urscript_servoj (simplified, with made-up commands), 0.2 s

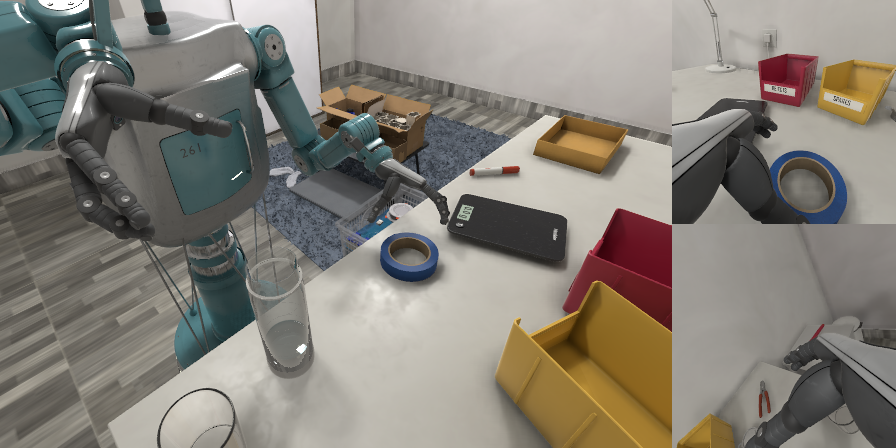R joints 135 56 -97 129 -124 95 -6, 546 -254 400, 86 33 -39, 26 -94 -23, 96, tips 15 -12 123, 21 106 124, 4 106 125. L joints 21 12 -12 122 7 -75 68, 556 162 78, 39 -56 -73, -83 -56 -1, 96, tips 16 27 114, 21 -121 114, 4 -121 116. Torso joints 254. Camera 830 -381 556, -51 59 -63, 78 63 -4
right: servoj([2.3587, 0.9808, -1.6925, 2.2500, -2.1692, 1.6493, -0.1130])
right: rq_move(0)
right: set_thumb([0.015, -0.012, 0.123])
right: set_index([0.021, 0.106, 0.124])
right: set_middle([0.004, 0.106, 0.125])
left: servoj([0.3670, 0.2103, -0.2052, 2.1273, 0.1179, -1.3168, 1.1839])
left: rq_move(0)
left: set_thumb([0.016, 0.027, 0.114])
left: set_index([0.021, -0.121, 0.114])
left: set_middle([0.004, -0.121, 0.116])
set_torso([0.254])

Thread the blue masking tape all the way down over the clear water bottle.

left: servoj([0.3750, 0.2022, -0.2137, 2.1172, 0.0957, -1.3310, 1.1917])
left: set_thumb([0.015, 0.028, 0.113])
